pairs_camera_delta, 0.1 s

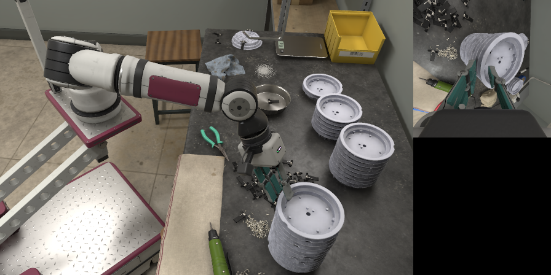R 167 121 792, 42 80 43, 73 -1 -69, 26. Camera 855, 0 -69 -72

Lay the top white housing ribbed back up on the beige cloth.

position x=+1 y=+3 z=+1 rotation rx=+0.0 ry=+0.1 rz=+0.0
